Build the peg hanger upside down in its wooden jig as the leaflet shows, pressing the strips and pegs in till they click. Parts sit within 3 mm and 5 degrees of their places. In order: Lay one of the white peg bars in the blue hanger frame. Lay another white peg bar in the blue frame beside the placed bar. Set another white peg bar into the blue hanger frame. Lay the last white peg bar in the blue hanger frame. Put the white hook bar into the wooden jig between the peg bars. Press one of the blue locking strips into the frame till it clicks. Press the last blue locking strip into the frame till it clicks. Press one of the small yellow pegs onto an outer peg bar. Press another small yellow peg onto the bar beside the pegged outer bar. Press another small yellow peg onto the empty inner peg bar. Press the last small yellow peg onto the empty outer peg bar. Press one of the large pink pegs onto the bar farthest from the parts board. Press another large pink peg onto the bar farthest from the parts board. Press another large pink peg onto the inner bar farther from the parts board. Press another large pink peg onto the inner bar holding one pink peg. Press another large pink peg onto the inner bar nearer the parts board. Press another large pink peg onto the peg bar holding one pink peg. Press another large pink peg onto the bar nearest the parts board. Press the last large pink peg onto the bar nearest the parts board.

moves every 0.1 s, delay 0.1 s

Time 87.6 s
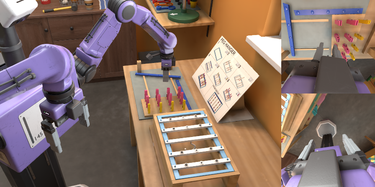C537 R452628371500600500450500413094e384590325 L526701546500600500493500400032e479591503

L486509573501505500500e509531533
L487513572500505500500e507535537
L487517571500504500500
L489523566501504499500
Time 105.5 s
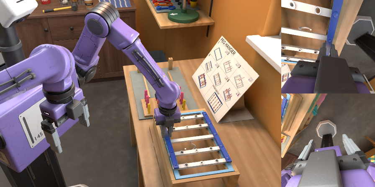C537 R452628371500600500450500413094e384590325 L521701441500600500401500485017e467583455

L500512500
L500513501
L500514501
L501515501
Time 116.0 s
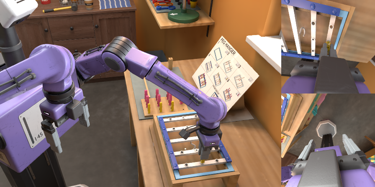C537 R452628371500600500450500413094e384590325 L551693407500600500515500401011e480605438

L500516500
L500518500501500501500
hold
L500516500
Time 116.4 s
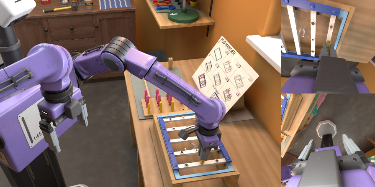C537 R451628371501600500450500413094e384590325 L551693407501600500515500401011e481605438

L500509500
L500502500
L500500500
hold
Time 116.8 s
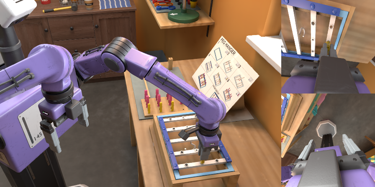C537 R452628371500600500450500413094e384590325 L551693407500600500515500401011e480605438

hold
hold
hold
hold
L500500501500500500518
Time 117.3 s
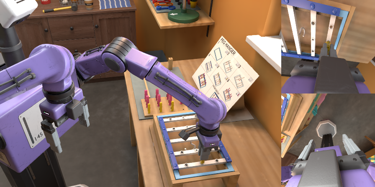C537 R452628371500600500450500413094e384590325 L551693407500600501515501401011e480605438

hold
hold
L500500500
L500497500
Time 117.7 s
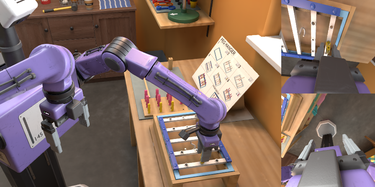C537 R452628371500600500450500413094e384590325 L551693407500600501515501401029e480605438

L500491500
L500482502
L499472505
L497469516
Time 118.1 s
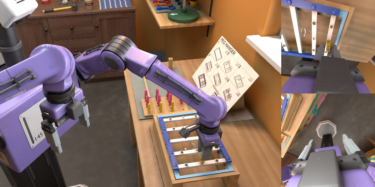C537 R452628371500600500450500413094e384590325 L551690408500600501515501401029e480604438

L493474532
L490483549
L488494560
L486503566e489475522
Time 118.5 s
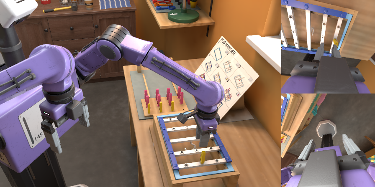C537 R452628371500600500450500413094e384590325 L549683418501600500515500401029e476597442

L486509569e492479523
L486513569e495482524
L486515569e498486525
L486517568
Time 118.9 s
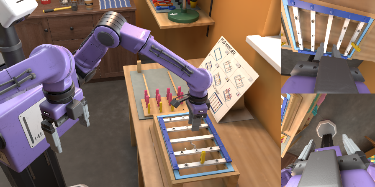C537 R452628371500600500450500413094e384590325 L546685439500600500515500401029e474589450

L486518569
L486518568500501500500
L486518568
L486518568
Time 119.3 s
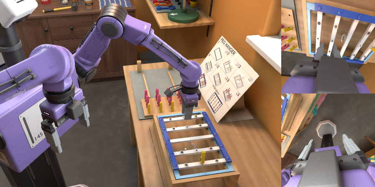C537 R452628371500600500450500413094e384590325 L542691461500600500515500401029e474586459

L485518568
L486518568
L486519568
L486519566
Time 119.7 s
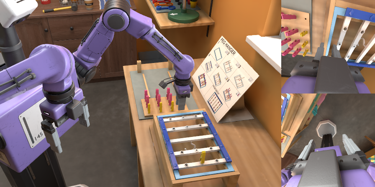C537 R452628371500600500450500413094e384590325 L538696483500600499514499401029e477584470

L487519563
L488519555
L490519546
L493517534
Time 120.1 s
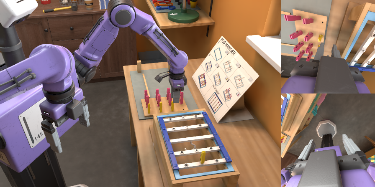C537 R452628371500600500450500413094e384590325 L535703502500600499514499401029e480586482

L496515521
L498511510
hold
hold
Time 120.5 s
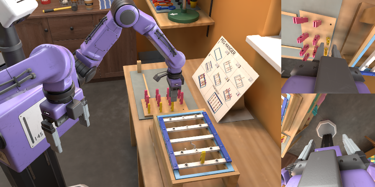C537 R452628371500600500450500413094e384590325 L533707509500600500514500401029e482589488

hold
L500500500
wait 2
L500506500
L501514500
L500522500
